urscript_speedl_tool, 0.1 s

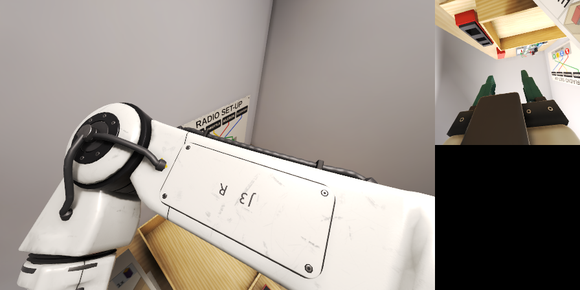R -52 444 25, 64 48 60, -68 0 73, 58. Base. Head -45 38. Camera 654, 0 61 79, 100 0 0

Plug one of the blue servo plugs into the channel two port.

speedl(in_tool([0.213, -0.093, -0.143, 0.00, 0.00, 0.00]), a=5)
rq_move(90)
set_base([0.000, 0.000, 0.00])
set_head([0.00, 0.00])
